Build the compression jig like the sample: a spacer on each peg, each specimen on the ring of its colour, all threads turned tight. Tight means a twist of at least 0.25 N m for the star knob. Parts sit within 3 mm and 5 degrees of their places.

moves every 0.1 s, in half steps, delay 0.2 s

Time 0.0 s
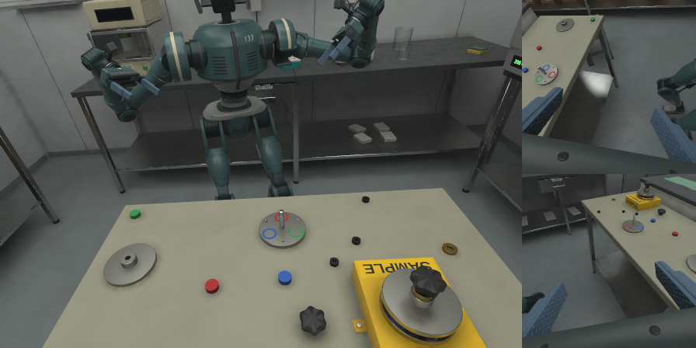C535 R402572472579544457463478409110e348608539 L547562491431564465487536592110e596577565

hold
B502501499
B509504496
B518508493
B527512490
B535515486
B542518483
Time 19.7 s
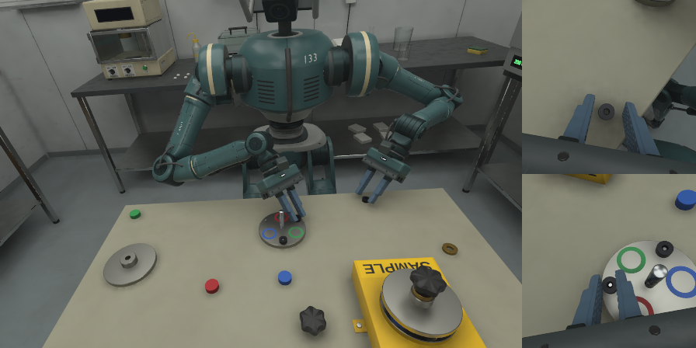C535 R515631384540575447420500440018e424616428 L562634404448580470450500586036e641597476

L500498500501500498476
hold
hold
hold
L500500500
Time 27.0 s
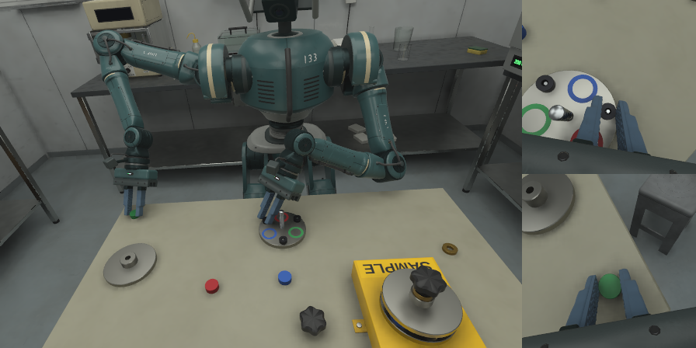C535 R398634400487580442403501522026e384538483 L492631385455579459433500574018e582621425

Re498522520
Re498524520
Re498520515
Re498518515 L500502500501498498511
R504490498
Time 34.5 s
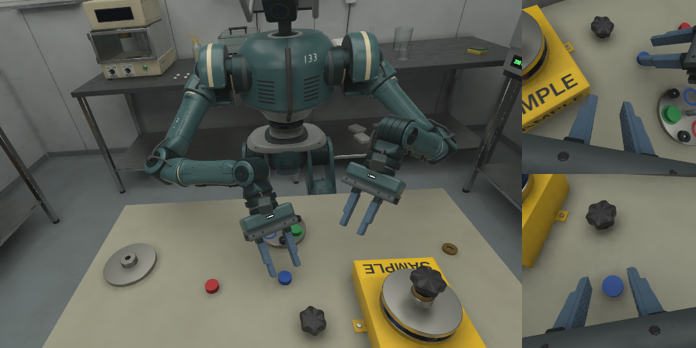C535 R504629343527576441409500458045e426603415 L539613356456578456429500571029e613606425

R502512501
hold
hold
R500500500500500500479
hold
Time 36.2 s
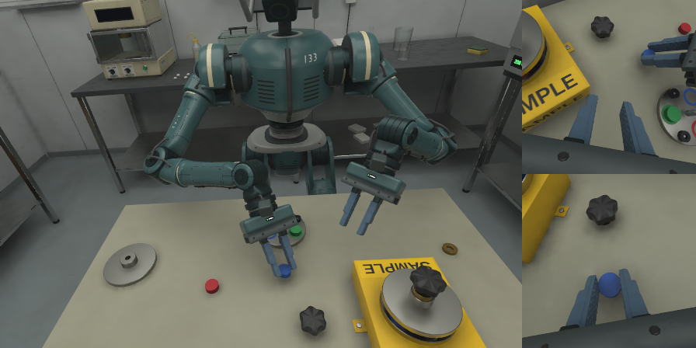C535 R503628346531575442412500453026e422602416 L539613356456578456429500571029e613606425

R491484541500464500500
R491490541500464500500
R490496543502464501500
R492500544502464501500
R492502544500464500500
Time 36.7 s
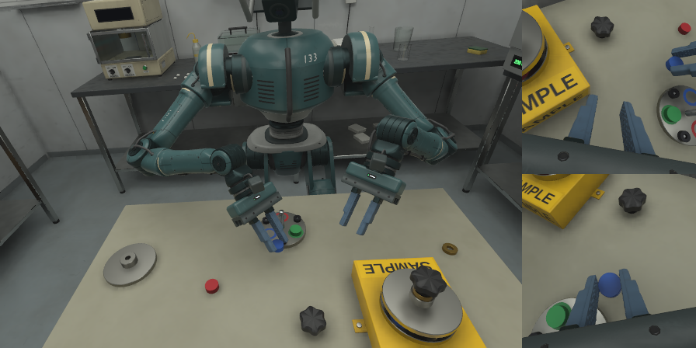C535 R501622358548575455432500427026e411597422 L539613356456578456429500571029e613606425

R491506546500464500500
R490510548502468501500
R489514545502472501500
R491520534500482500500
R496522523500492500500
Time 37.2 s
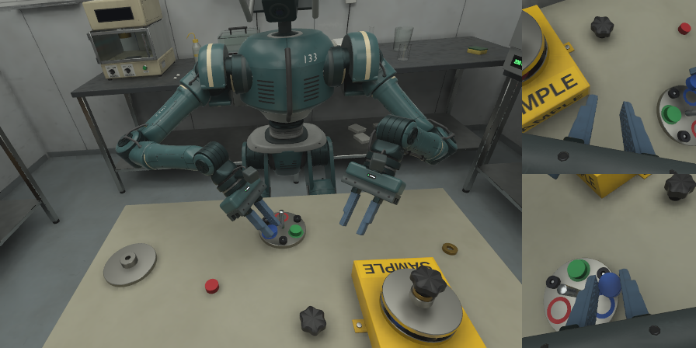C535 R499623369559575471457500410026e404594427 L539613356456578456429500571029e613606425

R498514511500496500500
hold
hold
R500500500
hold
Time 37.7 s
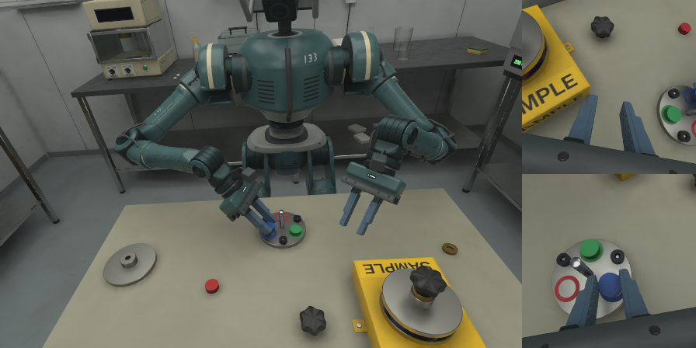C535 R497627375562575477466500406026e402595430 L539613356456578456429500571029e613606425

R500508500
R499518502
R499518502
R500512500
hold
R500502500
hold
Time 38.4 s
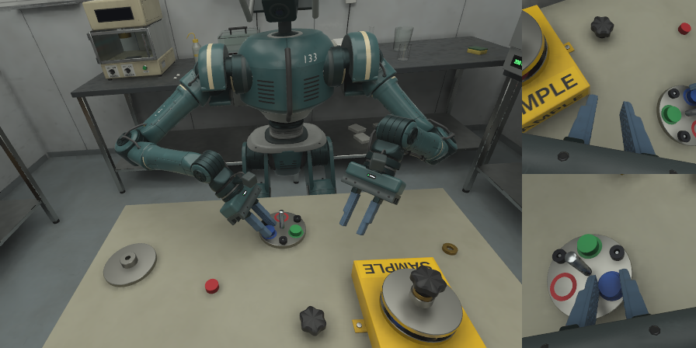C535 R497630375562575477466500406026e402596431 L539613356456578456429500571029e613606425

hold
R500500500500500500512
hold
hold
hold
hold
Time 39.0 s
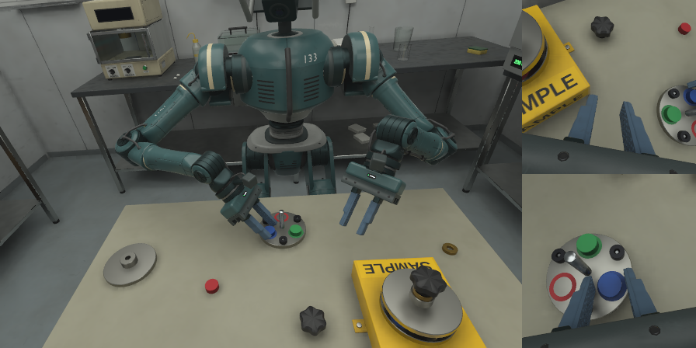C535 R497631375562575477466500406038e402596431 L539613356456578456429500571029e613606425

hold
R498492499
R496480500
R477470496500506500500 L492500498500500500516
R448466490502516501500 L479502497
R427468486503524499514 L456504492499500502500
R419476484501530498500 L428508487
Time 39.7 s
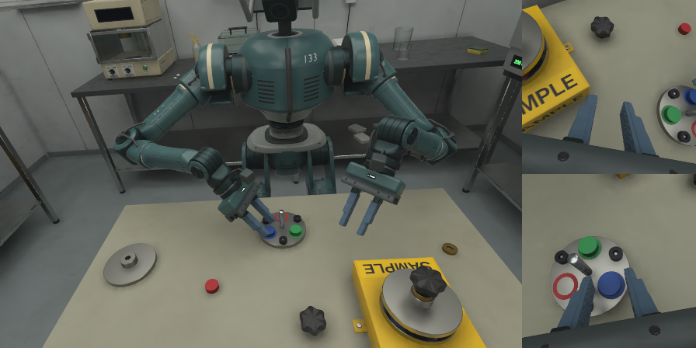C535 R495627375561575476464500407038e400594431 L539613356456578456429500571035e612606424

R420484485500534500500 L411510481498500503500
R425486485500536500500 L400512480
R431490487500536500500 L399512481496498502500e419510472
R431492487500536500500 L396512479495498504500e416510477
R433494488500536500500 L396514479495498504500
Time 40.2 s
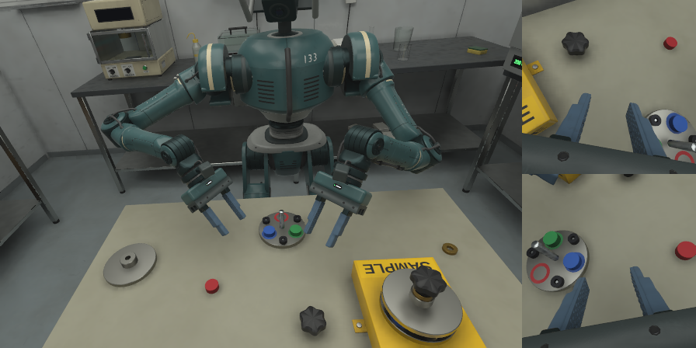C535 R474620371552575460438501421052e390585443 L519616352454577455429500571045e598608416

R436496487502536501500 L396514479495500504500
R437498488502534501500 L397512480497500505500
R434498486500536500500 L396514479497498505500
R433498488500536500500 L400514480495498504500
R434500489500536500500 L406512481e426474491
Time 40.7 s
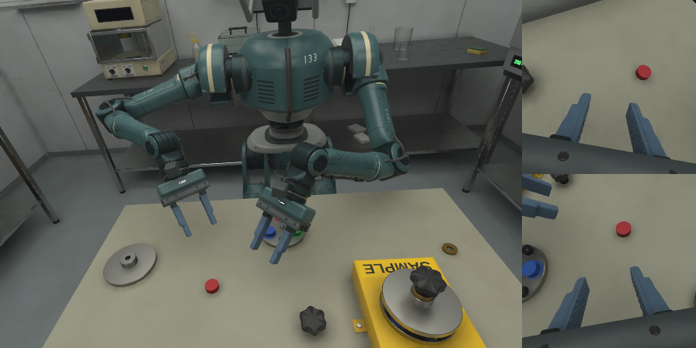C535 R455619367535576445415501447052e385579452 L490619347452573452429500570045e575608411

R433500488500536500500 L423510484498500503500e447462484
R430502488502536501500 L448508490e471464482
R428504487502536501500 L472504492e487474487
R425506485500534500500
R420506485500534500500
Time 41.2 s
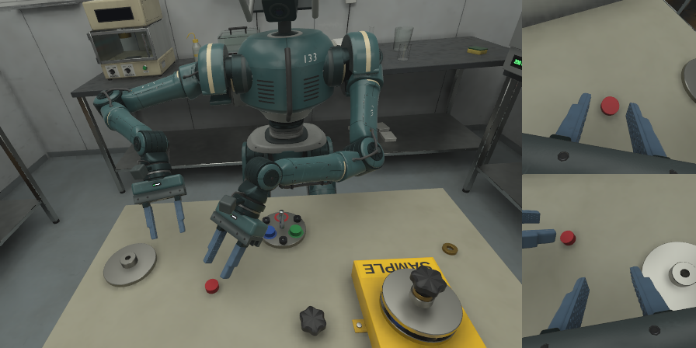C535 R436619364514576437402501479052e382573458 L467622342451571450428500570045e558600407

R419506487500532500500
R430506488500526500500
R451504492500518500500
R470502496502510501500
R487502499
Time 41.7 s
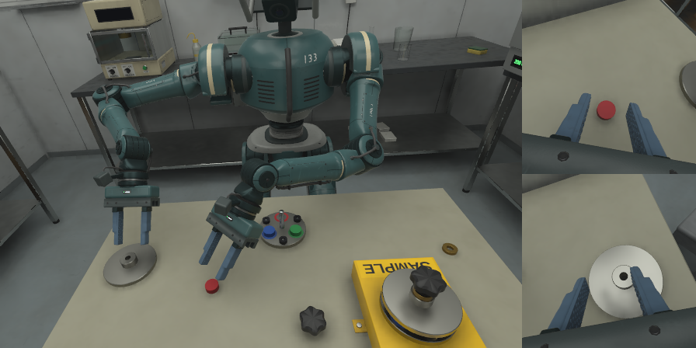C535 R415621360495576436400501509052e381571461 L466622342451571450428499570045e557598406

hold
hold
hold
hold
L493510496e498492496
L486522492e492486493
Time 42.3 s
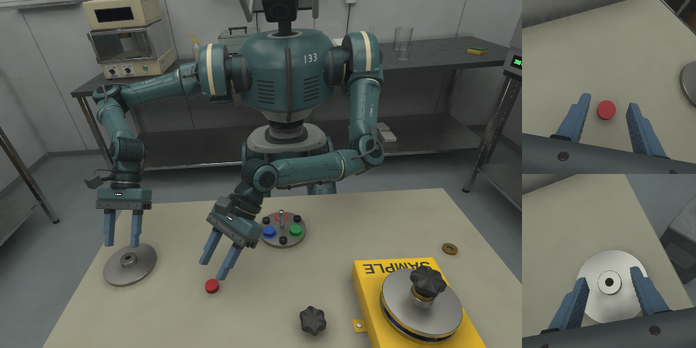C535 R411621359492577437401500514052e381570461 L466622342451571450428499570045e557599406

L486536492498500499500e488496500
L490548494e489506507
L494540499e494506506
L498528499e499502502
L500512500
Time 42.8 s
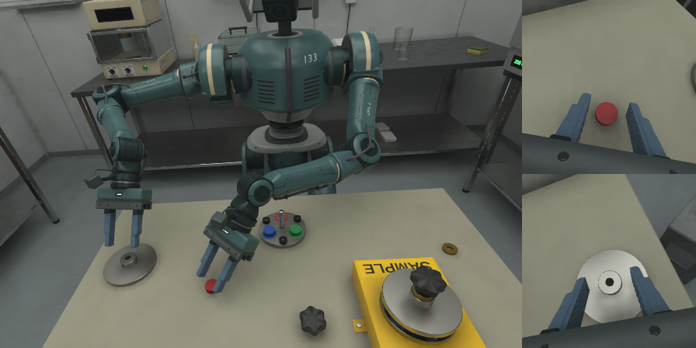C535 R411621359492577437401500514052e381571461 L463631340451571449428501570045e555597406

hold
L502500501
L502500501500500500479
L500500500
hold
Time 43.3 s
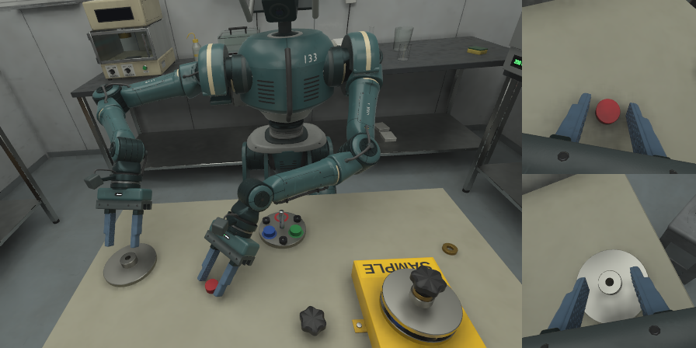C535 R411621360492577437401500514052e381571461 L463634340451571449428500570045e555598406

hold
L500500500500500500493
hold
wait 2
L499486506
L499472518500500500507
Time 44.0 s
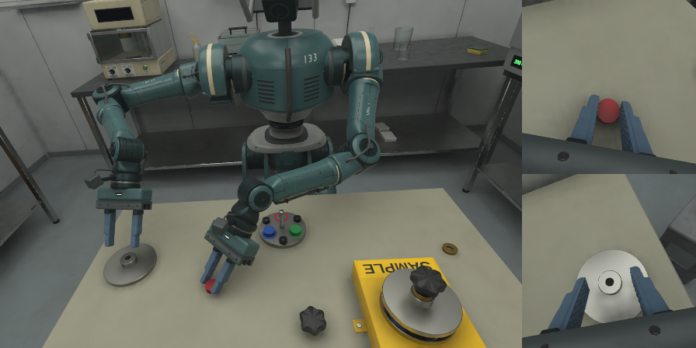C535 R412621360492577437401500514052e381571461 L463634340451571449428500570026e555598406

L500464547500502500500
L504462575500504500500
L521468590500504500500
L537474597501506498500
L550484595501508498500
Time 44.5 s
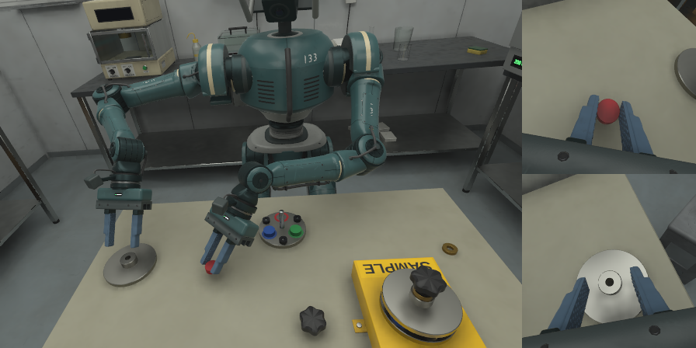C535 R411621359492577437401500514052e381571461 L463626350450570449429501571026e560599406

L556490592503508499500
L565496590503508499500
L570498586500508500500
L575500580500506500500
L579504571501506498500
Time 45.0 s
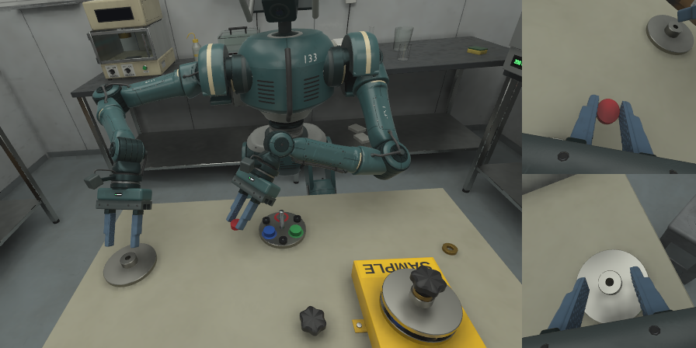C535 R411621359492577437401500514052e381570461 L477621376447571453434500575027e578606409

L583510548501506498500
L581516521
L557522499502504501500
L529522487
L512516488
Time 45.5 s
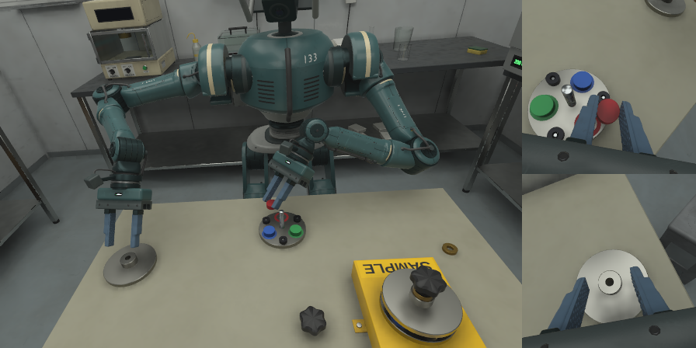C535 R412621360492577437401500514052e381570461 L499623391445571455437500578027e601609418

hold
hold
hold
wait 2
L497500501
hold
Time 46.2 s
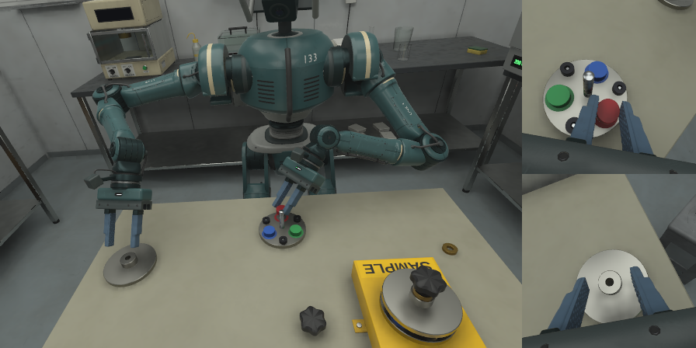C535 R411621359492577437401500514052e381571461 L503626389444571457439500579027e606608421

hold
hold
R502510492 L501510498
R504522486497500501500 L501520498
R503536488 L501522498
R502544492 L500516500
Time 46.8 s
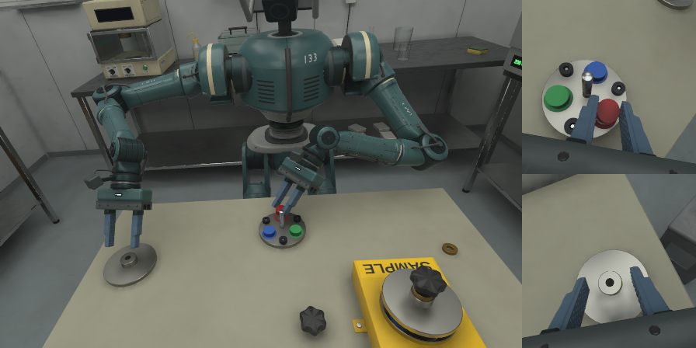C535 R412622359492577437401500514052e382571460 L503627389444570457439500579027e605609421

R501536494
R501524498
R500510500
hold
R500500500
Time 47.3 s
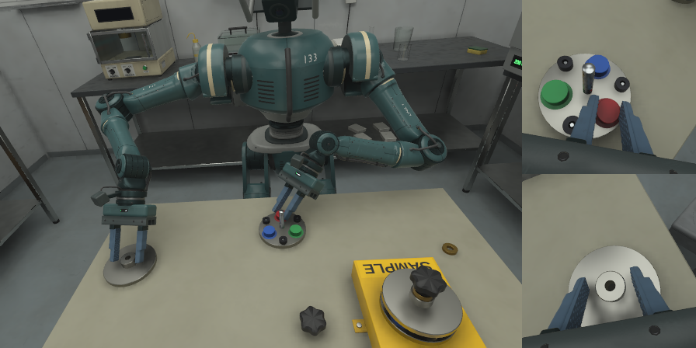C535 R412631357491576436401500514052e383576458 L503630389444571457439500579027e606610423

R500500500500500500472
hold
hold
hold
hold
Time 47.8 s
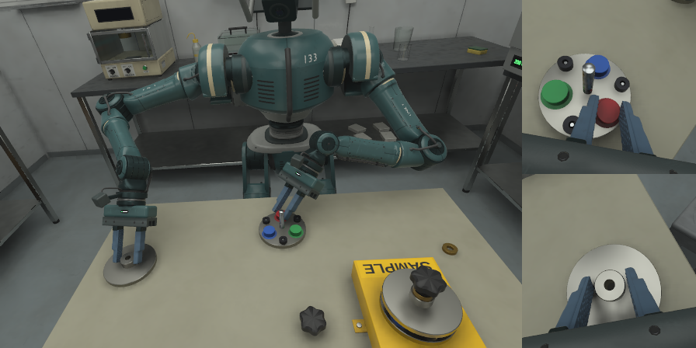C535 R412632357491576436401500514036e383576458 L503630389444571457439500579027e606610423

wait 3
R506486501 L500500500500500500511
R516472500500498500500
R539448500497490501500e499488495
R562428505497480501500e501488491 L502496501
R582430507499472502500e502494485 L502484501
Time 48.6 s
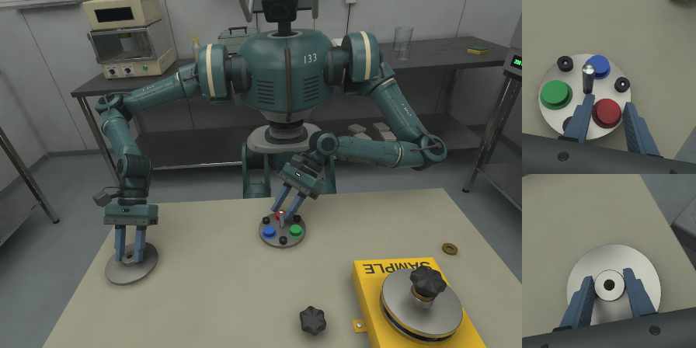C535 R414630357492577437401500513036e383576458 L502630389444571457439500579037e606610423

R592442506497466501500 L508472498500498500500
R596456507498464499500 L534464490501494498500
R595462508498464499500 L564462483501488498509
R593470509497464501500 L588472474501482498500e568464520
R591476508497464501500 L602486470503476499500e575464534
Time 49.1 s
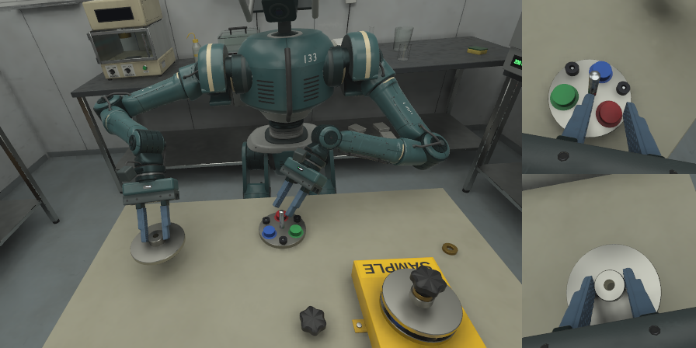C535 R436615358509577437401500486036e384577452 L506625388445571456437500578037e608607422

R594482507500464500500 L607492469503472499500e572466543
R594484507500464500500 L607496469504470498500
R597488509498464499500e533520450 L608498467504470498500
R602492510498466499500e537520446 L608498467504468498500
R600496511500468500500e543522444 L608500467504466498500
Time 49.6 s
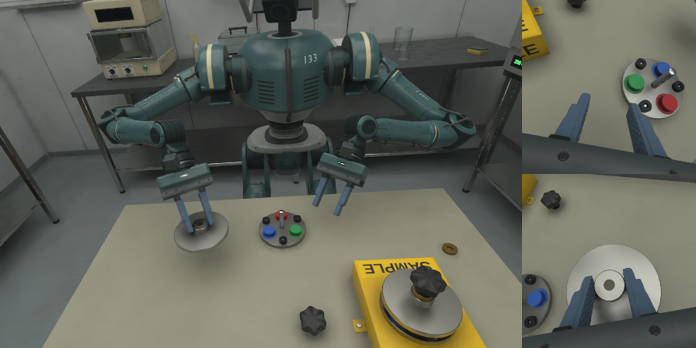C535 R462610360530577444412500452036e390584440 L534621379458573446421499561046e627598431

R590500510500474500500e544520450 L608502467504466498500
R566502507498482499500e532514466 L610502468504466498500
R541502506498490499500 L607502469502468497500
R519500504 L608502467502470497500
L606504468504472498500
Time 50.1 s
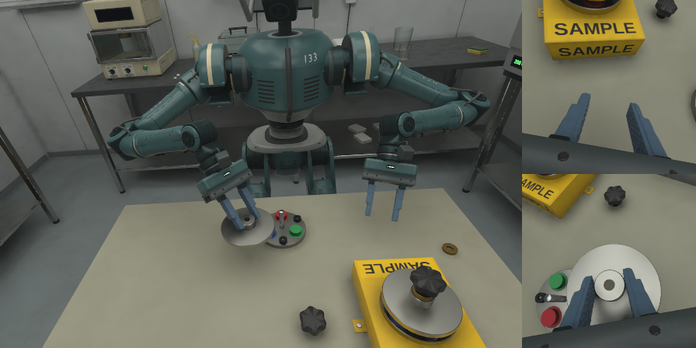C535 R487611362544577454428500431036e401589427 L564621370478576439406499533046e639587444

L601506472503476499500
L590506475501480498500
L568504480501486498500
L542504488501492498500
L521502496
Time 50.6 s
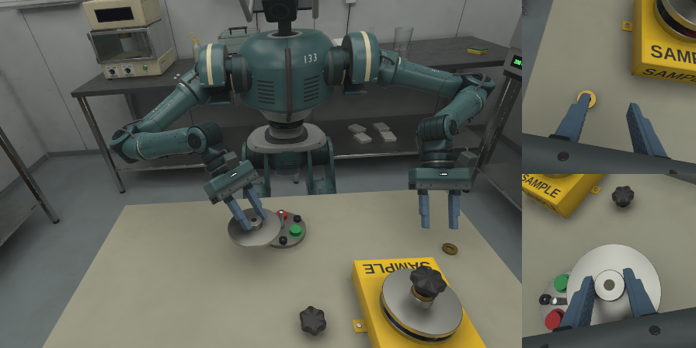C535 R490612363545577455429500429036e403590425 L592622362495578437400500509046e645579453

hold
hold
hold
L500500500
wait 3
R511494513 L499510495499500502500
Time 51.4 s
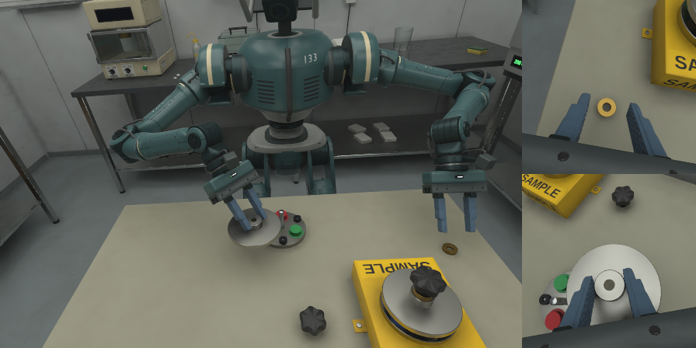C535 R490612363545577455429500429036e403590425 L598623360497578438400501505046e646578454

R525494529 L497522486
R546496548498498499500 L497540486
R558500563 L499550490
R560504564 L499540495
R548508552501500498500 L500526500497500501476
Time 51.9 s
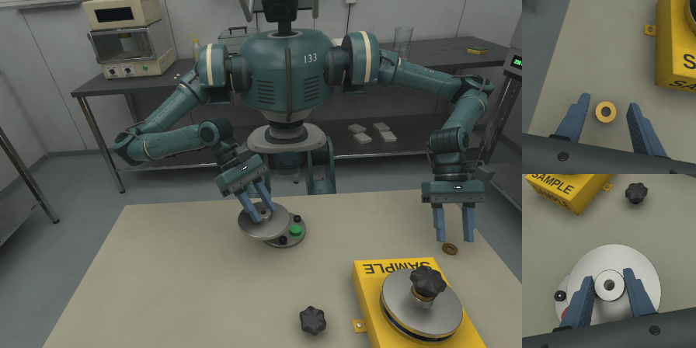C535 R499612372545577454429499429036e407593423 L597631357497578437400500505046e644582452

R526516530 L499512502
R507524511 L501502503500500500500
R499528502 L500498500
R499530502
R499526502
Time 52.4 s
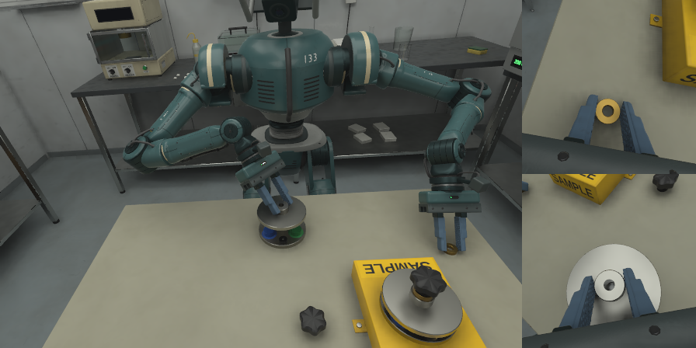C535 R505617379545576454429500429036e411597422 L597634357496577437400500505029e644584453

R498522503
R499518502 L500498500500500500490
R499512502
hold
R499498502
